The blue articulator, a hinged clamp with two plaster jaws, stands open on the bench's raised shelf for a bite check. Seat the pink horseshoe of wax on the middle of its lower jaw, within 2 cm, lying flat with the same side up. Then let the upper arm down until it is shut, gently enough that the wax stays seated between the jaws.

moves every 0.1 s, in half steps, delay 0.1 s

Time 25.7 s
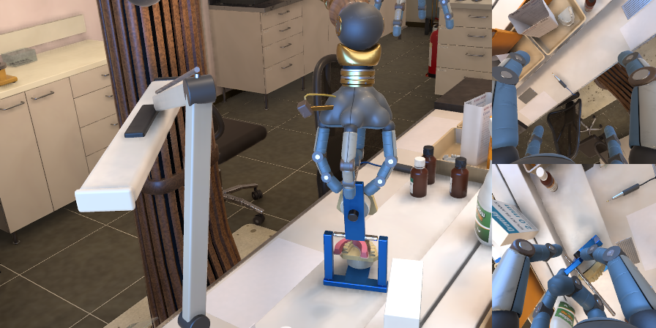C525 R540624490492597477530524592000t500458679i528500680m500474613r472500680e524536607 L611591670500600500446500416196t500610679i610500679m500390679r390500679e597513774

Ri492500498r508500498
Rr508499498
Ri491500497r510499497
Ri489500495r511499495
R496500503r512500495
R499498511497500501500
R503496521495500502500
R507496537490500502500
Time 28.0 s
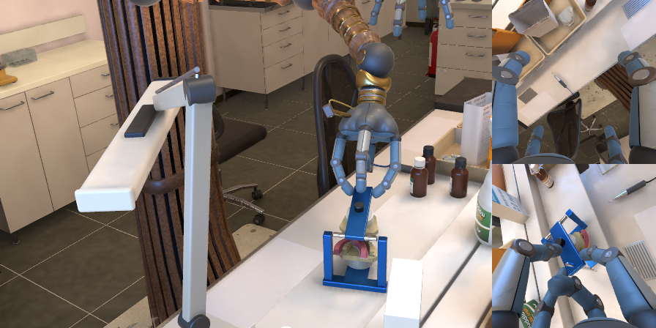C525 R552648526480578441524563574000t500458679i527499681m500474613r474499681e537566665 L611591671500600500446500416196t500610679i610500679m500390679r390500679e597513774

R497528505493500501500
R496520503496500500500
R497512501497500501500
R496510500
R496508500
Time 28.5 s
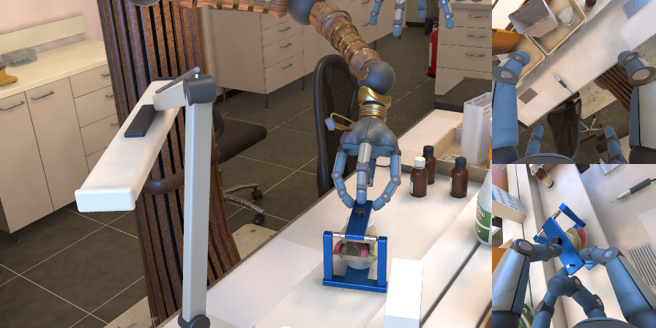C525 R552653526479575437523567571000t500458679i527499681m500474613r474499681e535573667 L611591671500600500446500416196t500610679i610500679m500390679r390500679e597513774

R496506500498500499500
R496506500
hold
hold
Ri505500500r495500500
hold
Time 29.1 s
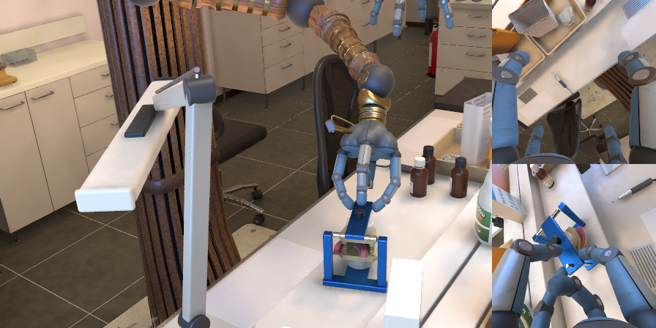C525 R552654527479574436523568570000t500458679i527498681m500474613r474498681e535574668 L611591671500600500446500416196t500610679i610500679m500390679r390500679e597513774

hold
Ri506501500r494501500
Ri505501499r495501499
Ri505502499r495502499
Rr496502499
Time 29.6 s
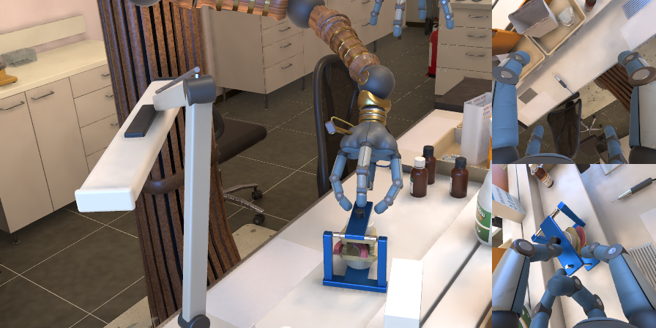C525 R552655526479574436523567570000t500458679i535499680m500474613r466498680e535574667 L611591671500600500446500416196t500610679i610500679m500390679r390500679e597513774

hold
hold
hold
hold
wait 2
R496498498
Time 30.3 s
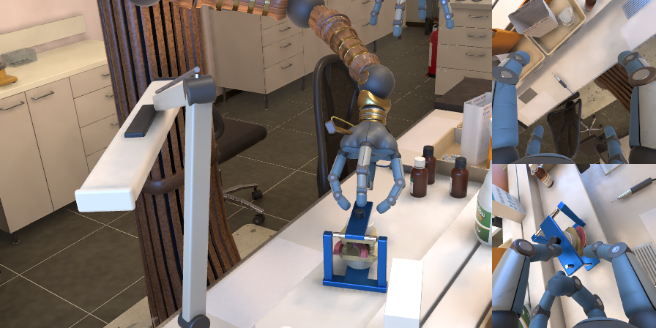C525 R552654526479574436523567570000t500458679i537500680m500474613r463500679e535574667 L611591671500600500446500416196t500610679i610500679m500390679r390500679e597513774

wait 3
R496490503
R498480510
R502464519
R504450524
R506436529
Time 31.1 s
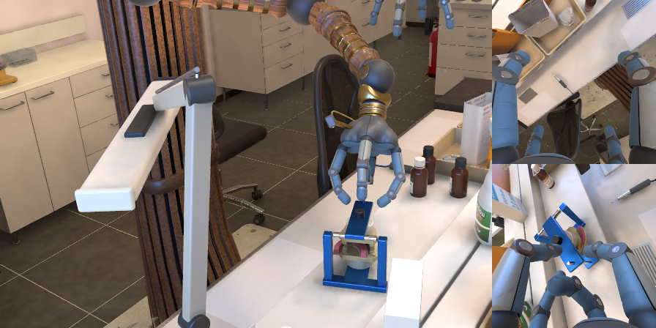C525 R553647530479574436523567570000t500458679i537500680m500474613r463500679e535570672 L611591671500600500446500416196t500610679i610500679m500390679r390500679e597513774

R506428534
R508428535
R508436530
R504452520
R501470512
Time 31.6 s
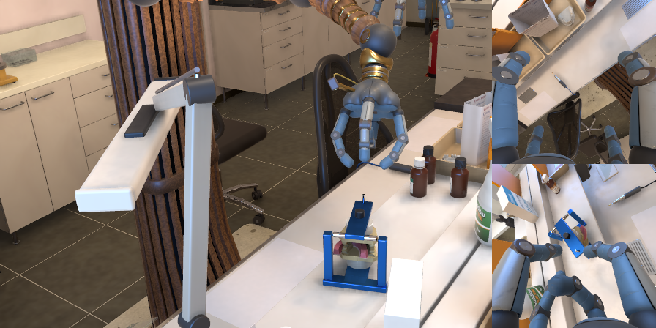C525 R556631538479574436523567570000t500458679i537500680m500474613r463500679e536560681 L611591671500600500446500416196t500610679i610500679m500390679r390500679e597513774

R497486505
hold
hold
hold
hold
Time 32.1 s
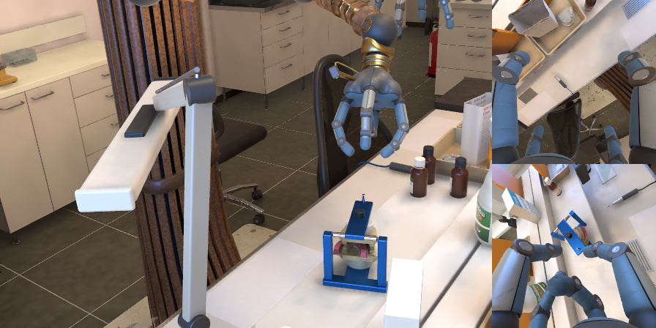C525 R556628539479574436523567570000t500458679i537500680m500474613r463500679e536559682 L611591671500600500446500416196t500610679i610500679m500390679r390500679e597513774

hold
hold
hold
hold
hold
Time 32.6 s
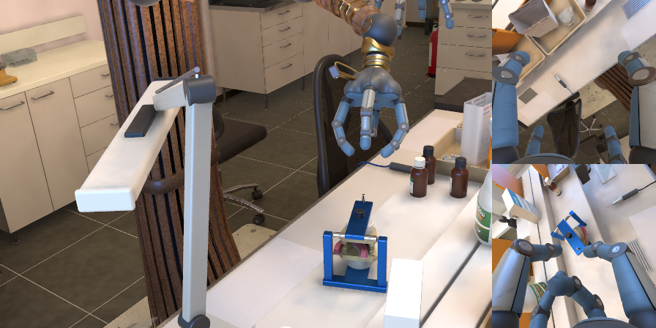C525 R556628539479574436523567570000t500458679i537500680m500474613r463500679e536560682 L611591671500600500446500416196t500610679i610500679m500390679r390500679e597513774

done
